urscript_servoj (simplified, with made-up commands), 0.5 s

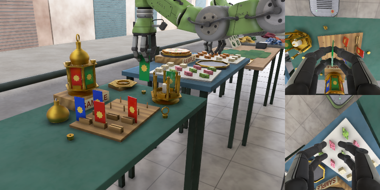R joints 40 -18 78 53 119 149 26, 392 -461 203, 0 0 -100, 61 79 0, 28, tips 19 -22 146, 18 22 146, -18 22 146, -18 -22 146. L joints -10 -21 88 52 105 165 24, 469 132 249, 0 0 -100, 0 100 0, 0, tips 19 7 146, 18 -7 146, -18 -7 146, -18 7 146. Torso joints 794. Base. Camera -38 878 422, 54 -77 -34, -82 -57 0
right: servoj([0.7003, -0.3158, 1.3648, 0.9277, 2.0691, 2.6051, 0.4563])
right: rq_move(198)
right: set_thumb([0.019, -0.022, 0.146])
right: set_index([0.018, 0.022, 0.146])
right: set_middle([-0.018, 0.022, 0.146])
right: set_ring([-0.018, -0.022, 0.146])
left: servoj([-0.1670, -0.3734, 1.5280, 0.9085, 1.8249, 2.8810, 0.4248])
left: rq_move(255)
left: set_thumb([0.019, 0.007, 0.146])
left: set_index([0.018, -0.007, 0.146])
left: set_middle([-0.018, -0.007, 0.146])
left: set_ring([-0.018, 0.007, 0.146])
set_torso([0.794])
set_base([0.000, 0.000, 0.0000])

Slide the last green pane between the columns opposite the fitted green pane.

right: servoj([0.7014, -0.3146, 1.3505, 0.9363, 2.0785, 2.5951, 0.4640])
right: rq_move(197)
right: set_thumb([0.018, -0.023, 0.146])
right: set_index([0.018, 0.023, 0.146])
right: set_middle([-0.018, 0.023, 0.146])
left: servoj([-0.4277, -0.1268, 1.4157, 0.7547, 1.9153, 2.7909, 0.8833])
left: set_thumb([0.019, -0.013, 0.134])
left: set_index([0.018, 0.022, 0.127])
left: set_middle([-0.018, 0.023, 0.126])
left: set_ring([-0.018, -0.023, 0.127])
set_torso([0.797])
set_base([0.000, 0.000, -0.0003])
